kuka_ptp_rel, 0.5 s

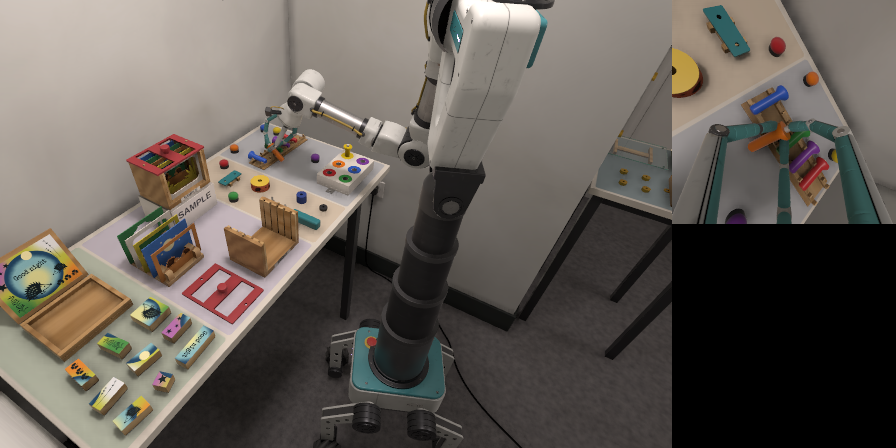R joints -3 11 15 107 6 -75 75, 504 -487 855, 49 -20 -85, 0 -97 22, 19, tips 0 -17 199, 12 7 199, -14 8 199. Torso joints 514. Base. Camera 180 680 1595, 5 -74 -68, -99 -11 4

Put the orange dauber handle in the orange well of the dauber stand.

PTP_REL {A1 -18.32, A2 -7.87, A3 2.59, A4 9.93, A5 -2.13, A6 26.31, A7 -4.78}
GRIP(3.9)
SET_index({index_x -1.2, index_y -1.0, index_z -0.3})
SET_middle({middle_x 1.1, middle_y 0.1, middle_z -0.4})
SET_torso({t1 -0.9})
